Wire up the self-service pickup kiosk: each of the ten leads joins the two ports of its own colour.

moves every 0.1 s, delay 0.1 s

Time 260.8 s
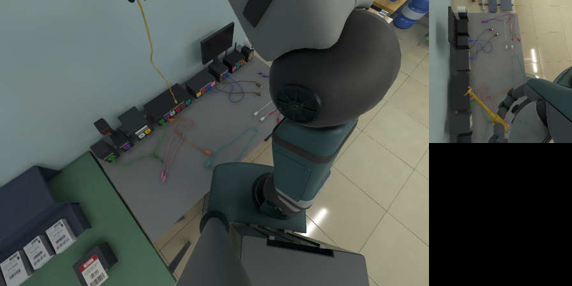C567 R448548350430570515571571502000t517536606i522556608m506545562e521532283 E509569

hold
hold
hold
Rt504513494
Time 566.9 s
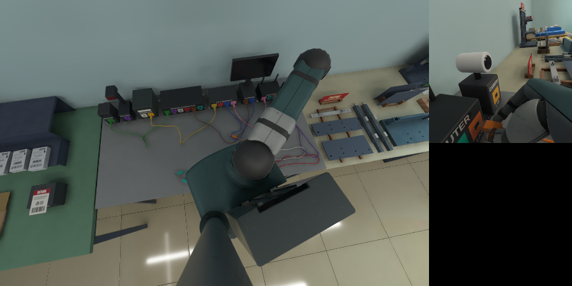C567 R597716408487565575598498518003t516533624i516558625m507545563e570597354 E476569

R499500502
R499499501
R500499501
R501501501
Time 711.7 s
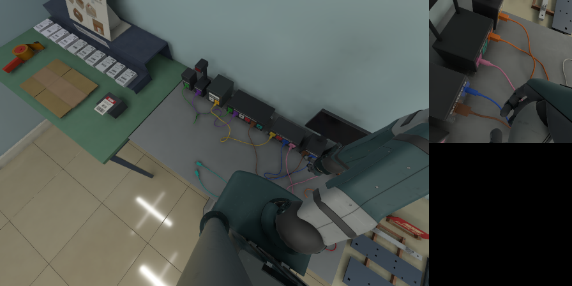C567 R610701306478577559553561441013t517528607i517567607m506544574e596555285 E531569

R500500498 B450501469
B442502465
B436502460
B431503457
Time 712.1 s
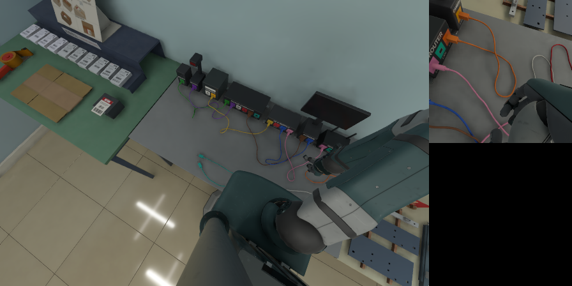C567 R610701305478577559553561441013t517528607i517567607m506544574e596556284 E531569

B429503456
B429503455
B430503458
B433503459
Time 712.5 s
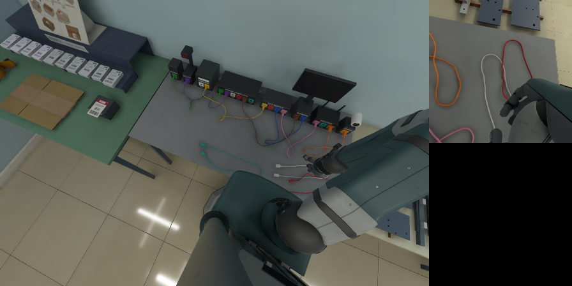C567 R610701306478577559553561441013t517528607i517567607m506544574e598556288 E531569

B438502462
B445502466
B453502471
B461501476
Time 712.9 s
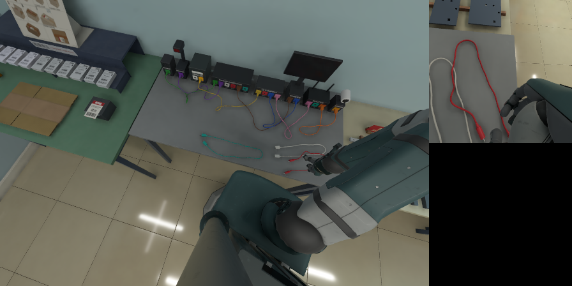C567 R610701306478577560553561441013t517528607i517567607m506544574e597556287 E531569

B472501485
R500500501 B483501490
hold
hold
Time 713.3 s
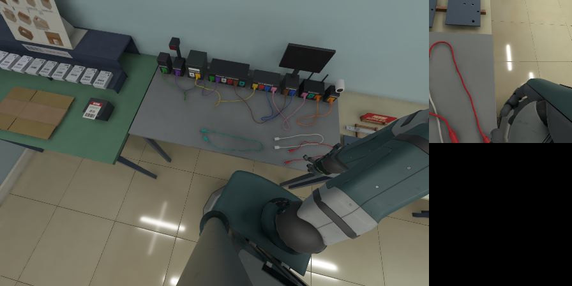C567 R610700306478577560553561441013t517528607i517567607m506544574e597556285 E531569

hold
hold
hold
B502500499
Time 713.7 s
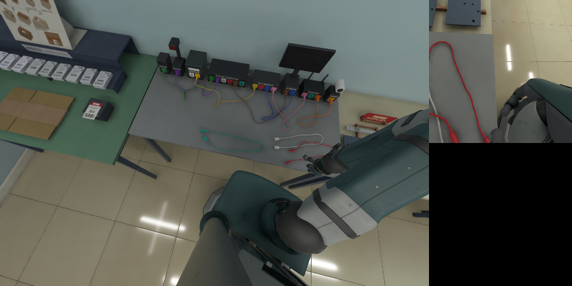C567 R610701306478577559553561441013t517528607i517567607m506544574e597555284 E531569

B509500494
B522500485
B536499472
B548498461
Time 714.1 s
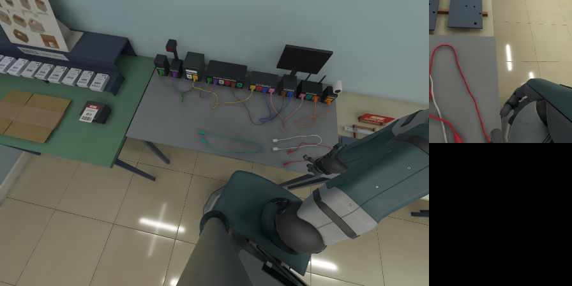C567 R610700306478577560553561441013t517528607i517567607m506544574e596555284 E531569

R502501501 B558497455
B563497454
B565497453
B564497454
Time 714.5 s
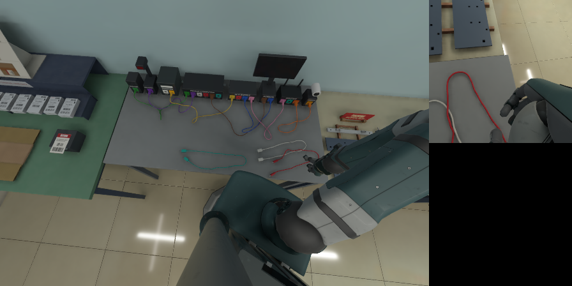C567 R610701306478577559553561441013t517528607i517567607m506544574e594555282 E531569

B559497457
B551497463
B540498471
B527499483
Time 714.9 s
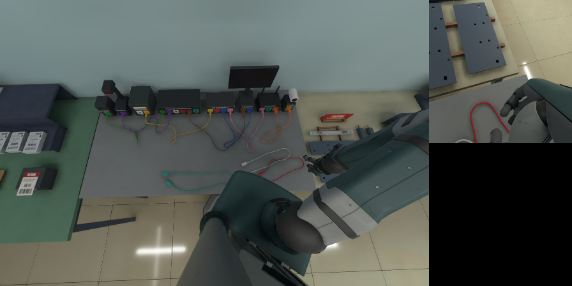C567 R610701305478577559553561441013t517528607i517567607m506544574e594555282 E531569

R498499499 B512499493
R498499499
hold
hold
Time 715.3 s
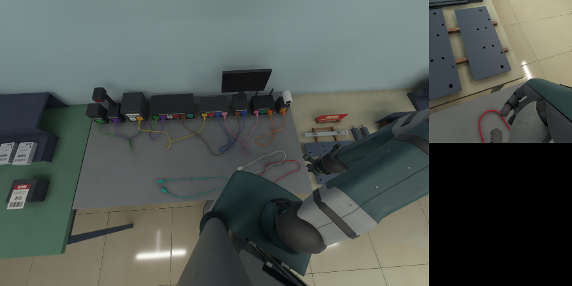C567 R610701306478577559553561441013t517528607i517567607m506544574e597555284 E531569

hold
hold
hold
R490501497496501505500 B500500500
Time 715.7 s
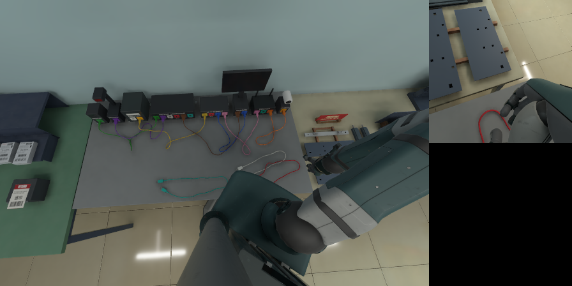C567 R610701306478577559553561441013t517528607i517567607m506544574e596555284 E531569

R479503495493502509500
R472503494490502512500
R469503493488501513500
R465502492485501515500
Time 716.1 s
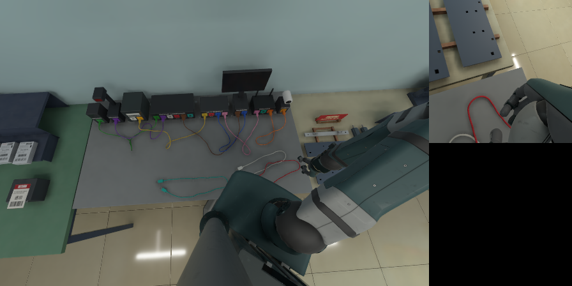C567 R601702303469580552543560433013t517528607i517567607m506544574e594555286 E531569

R461502491483500515500
R461502491482499514500
R466501491483499511500
R480500494489499507500
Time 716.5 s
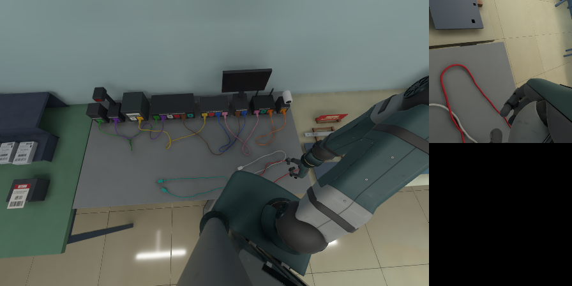C567 R584703299453582533533550420013t517528607i517567607m506544574e589556293 E531569

R491500497494499504500
R486501496492498505500
R474502493486497506500
R465505493481495507500
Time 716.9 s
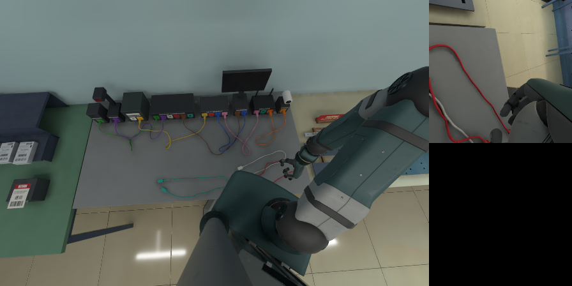C567 R577703297447582520531541414013t517528607i517567607m506544574e586559298 E531569

R463508492479493506500
R470509493482493505500
R478509494486494503500
R487506496492496502500
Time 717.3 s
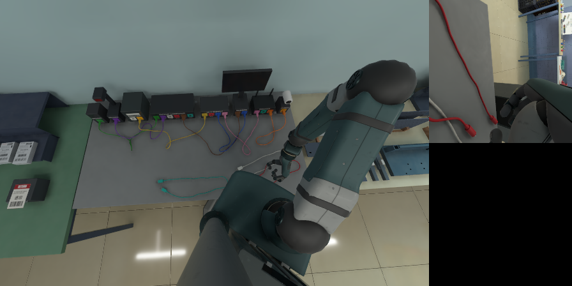C567 R563706293440580493537520409013t517528607i517567607m506544574e577567309 E531569

R492505497495497501500
R486509497492495501500
R479516495487492500500
R480519496488493499500
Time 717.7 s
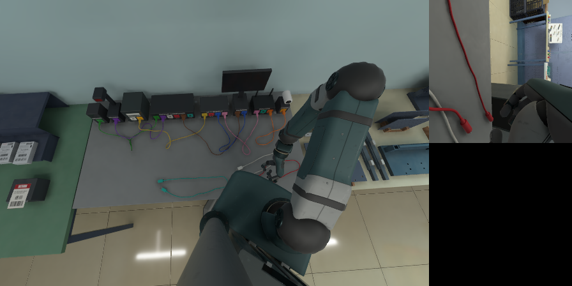C567 R557709292440578480543509410013t517528607i517567607m506544574e572574316 E531569

R487518497492495499500
R496515498
R500512499
R501507500
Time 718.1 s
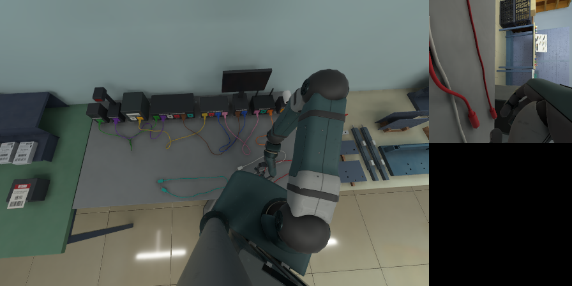C567 R553716290443576468548500412013t517528607i517567607m506544574e564585322 E531569

hold
R500500500
hold
R500500500
R500502500
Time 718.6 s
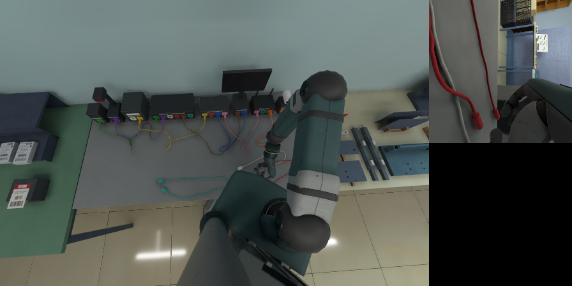C567 R553717290443576468548500412013t517528607i517567607m506544574e565587323 E531569

R500504500
R499506500500499500500
R498507499
R499510499
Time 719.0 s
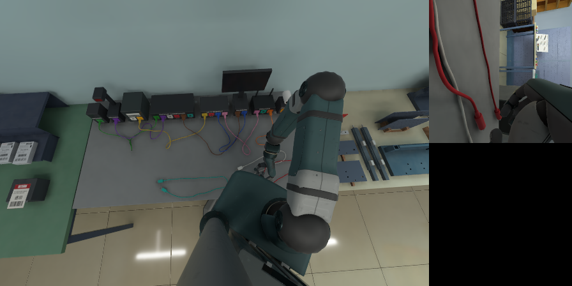C567 R553718290443576468548500412013t517528607i517567607m506544574e565588323 E531569

R499512499
R500513500
R500512500
R500510500
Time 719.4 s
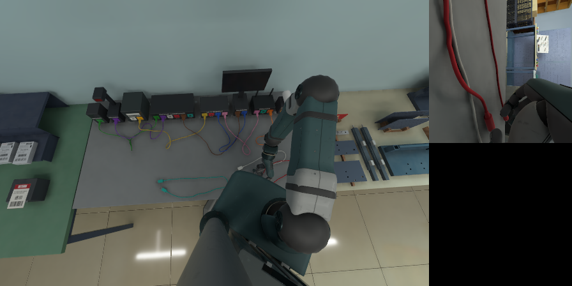C567 R552724289443576468549500413013t517528607i517567607m506544574e564593324 E531569

R500508500
R500505500
hold
hold
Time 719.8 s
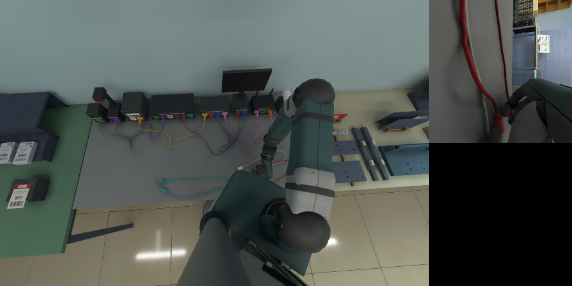C567 R552727290443576468549500413013t517528606i517567607m506544574e564596325 E531569

Rt501505500i500496500
hold
Ri500496500
Ri501496501
Ri501496501
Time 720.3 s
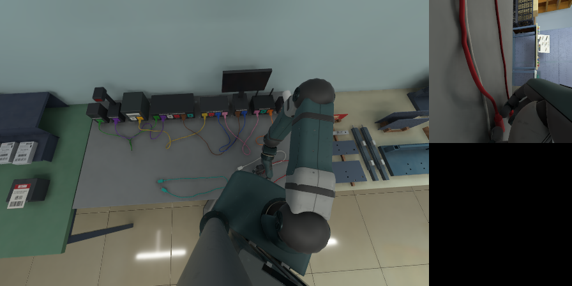C567 R552727290443576468549500413008t517531606i518564607m506543574e564596325 E531569

Rt501498500i501495500
Rt500497500i500495500
Rt500497500i500495500
Ri500496500
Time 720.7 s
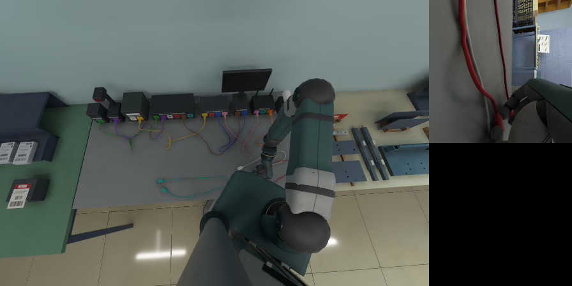C567 R552727289443576468549500413005t517531606i519560608m506543574e564596325 E531569

Ri500495500
hold
Ri500496500
Ri501496500
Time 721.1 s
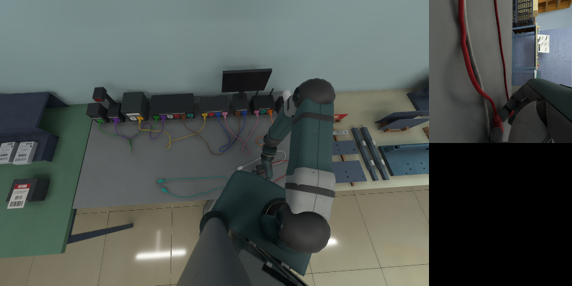C567 R552727289443576468549500413005t517529606i519555607m506543574e564596325 E531569

Rt501500500i500499500
Rt501505498i501497498m500500499
Rt501509497i501494496m500500497
Rt501510496i502491495
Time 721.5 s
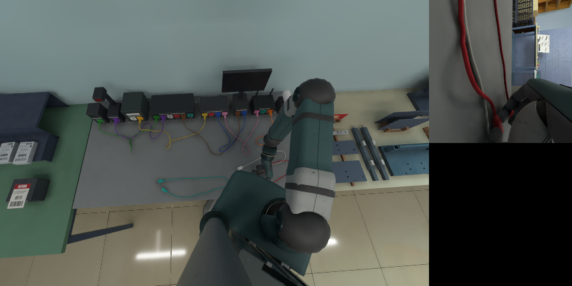C567 R552727289443576468549500413004t517530606i519554607m506543574e564596325 E531569

Rt501510496m500500497
Rt501509495i501488494m500500497
Rt501509495i500488494m500500497
Rm500500497
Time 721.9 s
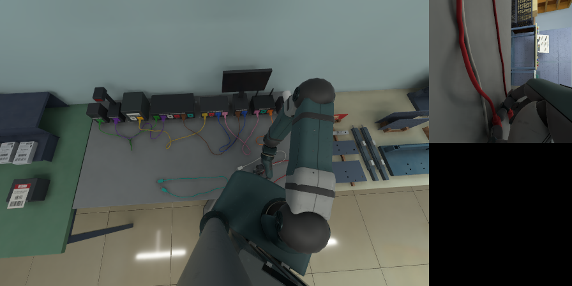C567 R552726289443576468549499413001t518533607i522554608m506544570e564596325 E531569

hold
Rm500500497
R500500501t502512493i501486492m500500497
R500493501t502513492i501486491m500500497
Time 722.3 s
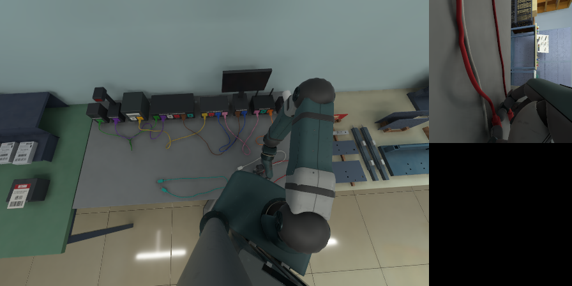C567 R552726289443576468549499413001t517533607i521554608m506544566e564596325 E531569

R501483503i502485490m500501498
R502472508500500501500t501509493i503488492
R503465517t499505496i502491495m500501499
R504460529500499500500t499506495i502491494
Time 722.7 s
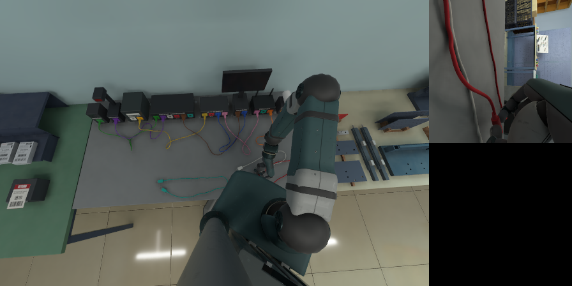C567 R553720291443576468549500413002t519533608i519555609m507544563e564589323 E531569

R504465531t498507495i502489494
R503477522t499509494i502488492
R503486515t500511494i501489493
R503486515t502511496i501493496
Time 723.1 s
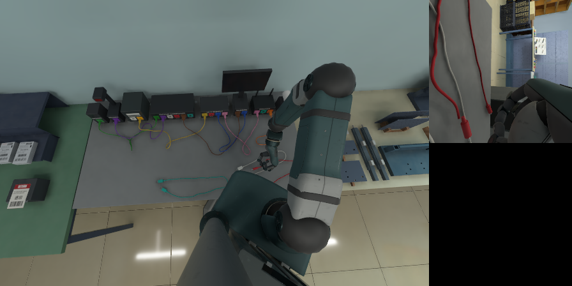C567 R554706301444576468550500413000t518537604i521547605m507545563e562578320 E531569

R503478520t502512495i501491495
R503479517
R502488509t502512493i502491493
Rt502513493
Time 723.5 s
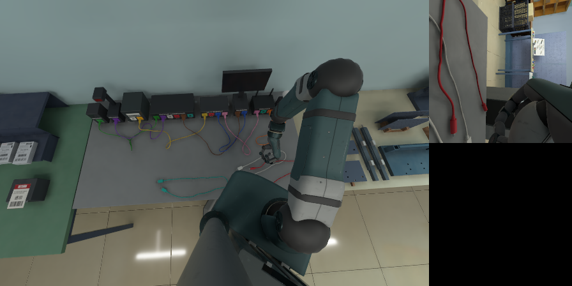C567 R555699308444576467550500414000t517538605i520548606m507545563e562573318 E531569

Rt502511494i502492494m500501499
R500500499t501508496i501495496m500500498
R499502492t501503498i500501498m500500501
R497505484t500495500i499511500m500499505
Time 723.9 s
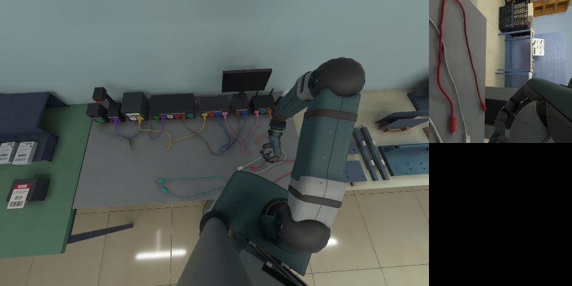C567 R555698309444576467550500413000t517538605i520549606m507545561e562573317 E531569

R496509476t500490501i498518502m500499508
R495510469499500501500t500488503i498516502m500499510
R494511464
R494511463t500496500m500500505
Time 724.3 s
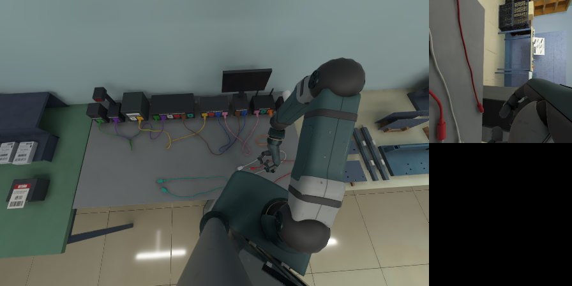C567 R554702298443575467550500413011t517529607i518566608m507544571e562573317 E531569

R496508475500500501500
R498503488t500500499
R497505485i500499500
R495509474
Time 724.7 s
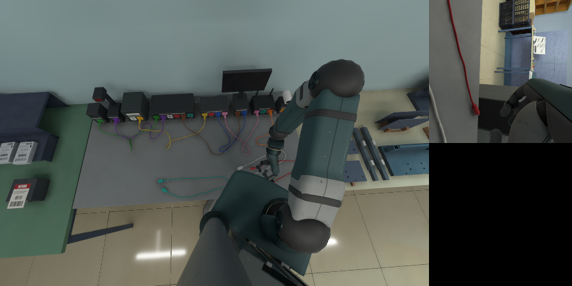C567 R552704289442574467550500413014t517527606i517568608m507544575e563575318 E531569

R495511468499500501500
R495510470
R497506481
R499503492500500500500
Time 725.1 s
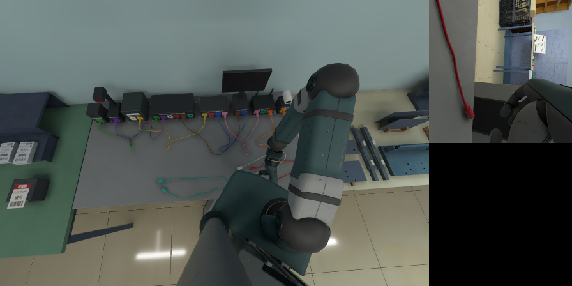C567 R550709277441574466550500413014t517527606i517567608m507544575e564579319 E531569

R499506490500501500500
R498512484
R498515485
R498515491
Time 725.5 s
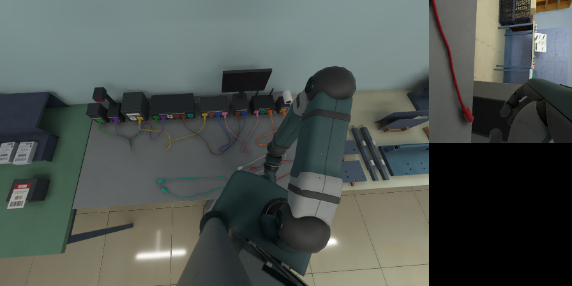C567 R549712272441573467549500413014t517527606i517567608m507544575e565582321 E531569

R499513496500500500500
R500511499
hold
R500503500
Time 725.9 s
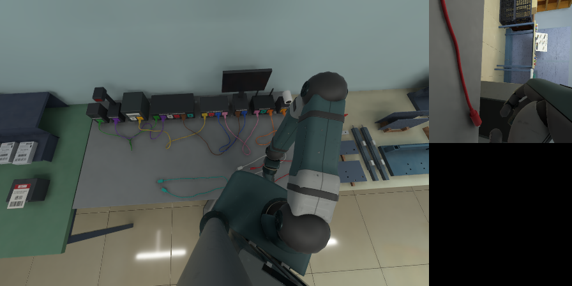C567 R549717270441573467549500413014t517527606i517567608m507544575e566588323 E531569

hold
R500500500
hold
R501501500
R501504500500501499500
R501506501
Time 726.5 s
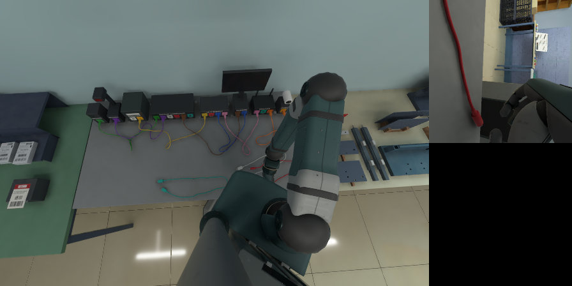C567 R549718270441573467549500413014t517527606i517567608m507544575e566589323 E531569

R501507501501501498500
R501509501
R501511500501501499500
R501512500
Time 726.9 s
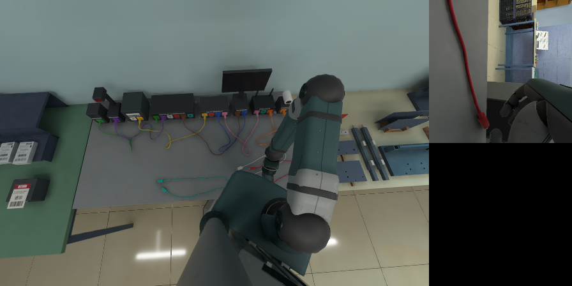C567 R549721271442575468547500412014t517527606i517567608m507544575e566591323 E531569

R501512501
R500511501
R500509500
hold
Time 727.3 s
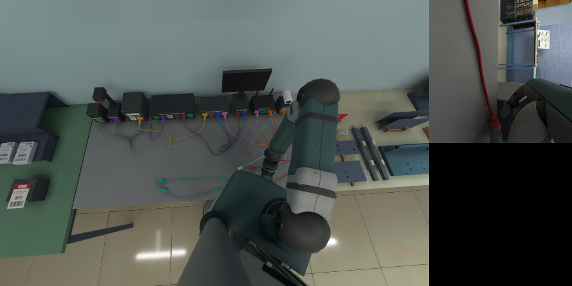C567 R549725271442575469547500412014t517527606i517567608m507544575e567596324 E531569

hold
R500500500
Rt500505500i500495500
hold
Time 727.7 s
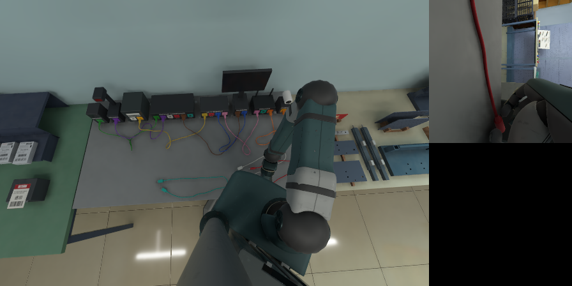C567 R549727271442575469547500412014t517527606i517567608m507544575e567597325 E531569

Ri500495500
Ri500495500
Rt500501500i500495500
Rt500502500i500495500
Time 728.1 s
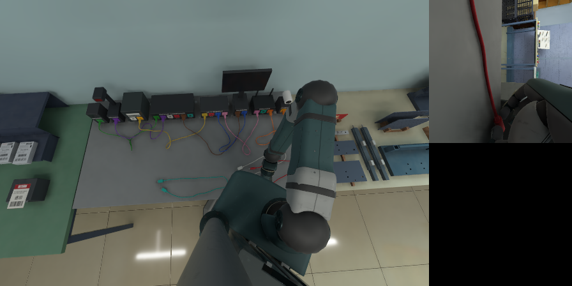C567 R549727271442575469547500412005t517532606i518561608m507544575e567597325 E531569

Rt500503500i500495500
Ri500497500
Rt501502499i501497498m500500499
Rt501505497i501494496m500500497
